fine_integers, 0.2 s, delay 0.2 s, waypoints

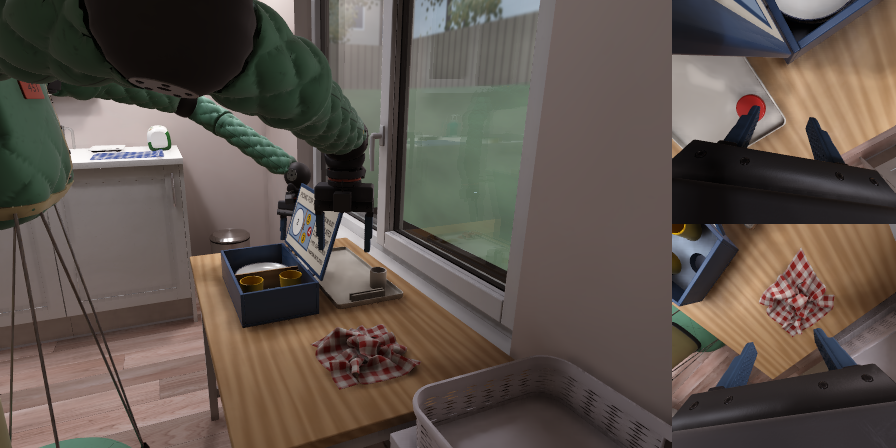R 710 -247 251, 0 0 -100, 90 -43 0, 80. L 728 340 80, -13 -14 -98, -76 65 0, 65. Base. Camera 447 -1022 531, 29 92 -28, 95 -30 0
70959,-24729,25129,-26549,-16792,-84,8013,72767,34000,8026,12365,-26949,1121,6509,0,0,0

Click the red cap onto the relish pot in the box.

70861,-24698,25217,-26544,-16790,-106,8013,76872,32673,7089,9402,-27883,907,6509,1,-3,-12
